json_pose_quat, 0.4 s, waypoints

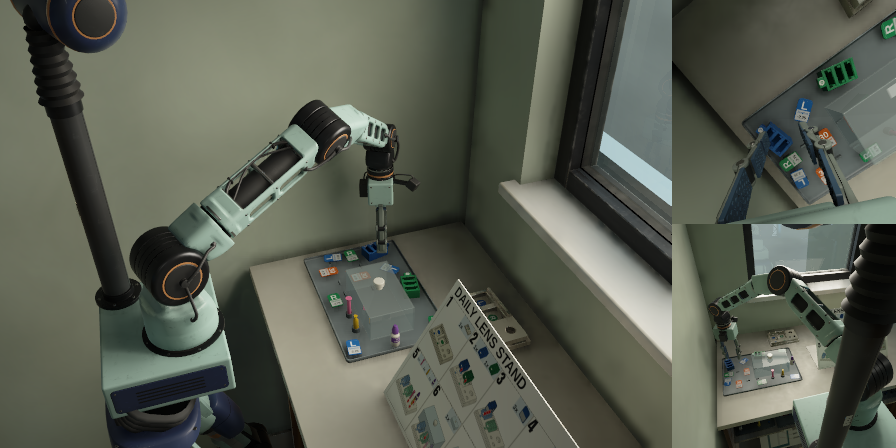R 542 344 71, 0 -6 -100, -35 -94 6, 52. Base. Camera 63 -978 1110, 22 79 -58, 96 -29 -4
{"arm": {"position": [0.542, 0.344, 0.071], "rotation": [0.029, 0.984, -0.178, 0.003], "gripper": 0.052}, "base": [0.000, 0.000, 0.000]}

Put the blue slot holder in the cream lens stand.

{"arm": {"position": [0.533, 0.363, 0.065], "rotation": [0.007, 0.998, 0.061, -0.004]}}
